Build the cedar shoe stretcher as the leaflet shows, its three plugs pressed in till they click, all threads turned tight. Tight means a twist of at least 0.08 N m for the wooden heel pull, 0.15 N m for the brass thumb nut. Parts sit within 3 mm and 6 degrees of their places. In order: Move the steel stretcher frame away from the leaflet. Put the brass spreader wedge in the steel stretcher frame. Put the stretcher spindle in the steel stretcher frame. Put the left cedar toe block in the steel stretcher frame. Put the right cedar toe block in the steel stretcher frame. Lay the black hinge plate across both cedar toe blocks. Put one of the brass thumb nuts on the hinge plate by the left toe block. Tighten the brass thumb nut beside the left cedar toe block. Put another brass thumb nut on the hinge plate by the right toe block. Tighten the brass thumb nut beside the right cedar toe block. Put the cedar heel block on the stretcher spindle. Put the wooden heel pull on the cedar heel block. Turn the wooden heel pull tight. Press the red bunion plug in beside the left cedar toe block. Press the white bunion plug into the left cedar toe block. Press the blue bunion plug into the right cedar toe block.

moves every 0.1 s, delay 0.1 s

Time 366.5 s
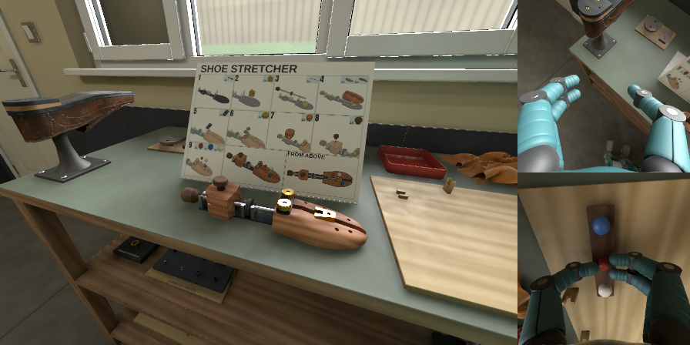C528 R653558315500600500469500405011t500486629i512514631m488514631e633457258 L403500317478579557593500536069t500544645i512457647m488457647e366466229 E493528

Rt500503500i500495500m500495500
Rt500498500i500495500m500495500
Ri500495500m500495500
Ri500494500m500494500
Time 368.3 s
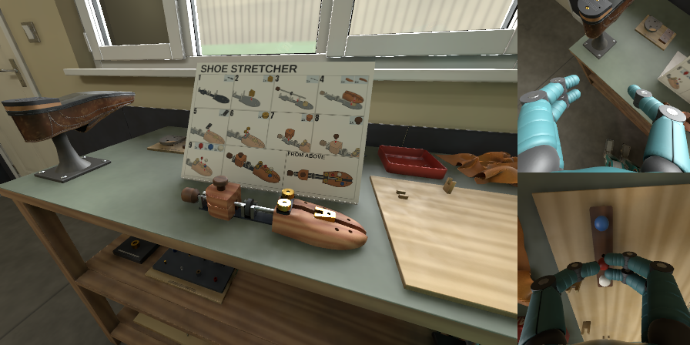C528 R653551315500600500469500405006t500486630i512509632m488509632e634454255 L403500317478579557593500536069t500544645i512457647m488457647e366466229 E493528

R500489500
R500495500
hold
hold
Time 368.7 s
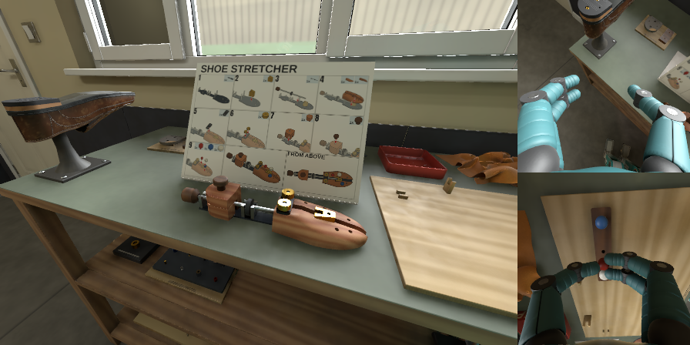C528 R654548315500600500469500405006t500486630i512509632m488509632e635453253 L403500317478579557593500536069t500544645i512457647m488457647e366466229 E493528

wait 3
R492491506500499500500
R482483513502498499500
R469481520506495495500
R458485523510493491500
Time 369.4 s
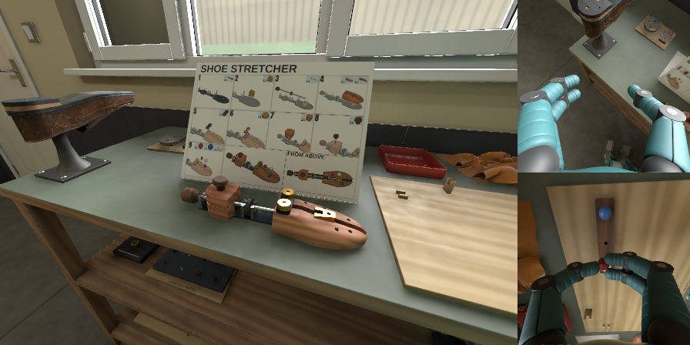C528 R648544319502600502471503404006t500486630i512509632m488508632e634450252 L403500317478579557593500536069t500544645i512457647m488457647e366466229 E493528

R452489524514492490500
R452492523516492491500
R451494521517492492500
R449495519517492493500e496497507
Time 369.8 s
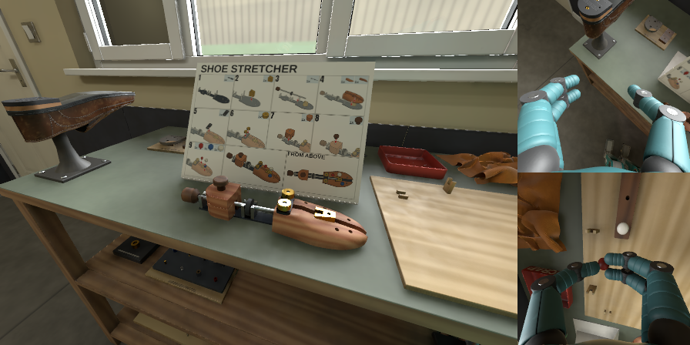C528 R628539330514596525485527405005t500486630i512509632m488508632e634449251 L403500317478579557593500536069t500544645i512457647m488457647e366466229 E493528

R445496517516491495500e494498513
R444497515514491497500
R443499512511491499500
R442499509508491500500
